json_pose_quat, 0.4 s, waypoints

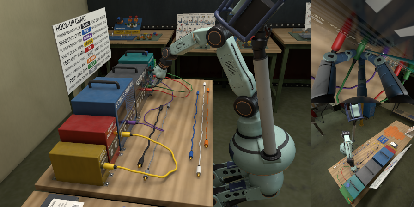R 527 -257 80, 48 -15 -86, -1 -99 16, 7, tips 0 -25 145, 4 1 147, -6 2 148. Base. Camera 200 1225 719, 19 -87 -46, -98 -18 -5
{"arm": {"position": [0.527, -0.257, 0.080], "rotation": [0.080, 0.965, 0.014, 0.250], "gripper": 0.007, "thumb": [0.000, -0.025, 0.145], "index": [0.004, 0.001, 0.147], "middle": [-0.006, 0.002, 0.148]}, "base": [0.000, 0.000, 0.000]}

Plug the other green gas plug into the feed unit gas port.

{"arm": {"position": [0.525, -0.257, 0.080], "rotation": [0.079, 0.965, 0.015, 0.249], "gripper": 0.026, "thumb": [0.000, -0.042, 0.145], "index": [0.009, 0.005, 0.147], "middle": [-0.009, 0.005, 0.147]}}
